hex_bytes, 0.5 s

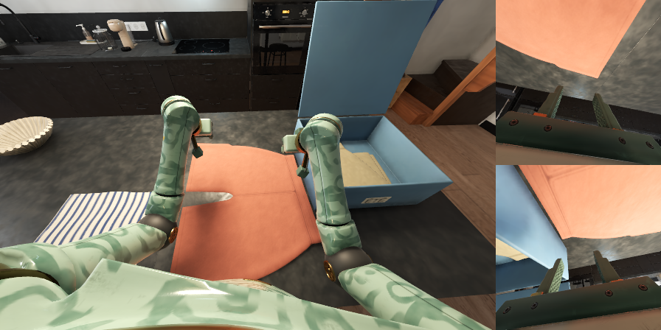R 157 405 414, -3 80 60, -100 0 -5, 56. L -172 399 478, -3 80 60, -100 0 -5, 56. Base. Head 10 50. Camera 579, 0 76 64, 100 0 0

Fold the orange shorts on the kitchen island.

710843B7C7E39187E87E767B977BDB7D697A7BB7EB800800800800800
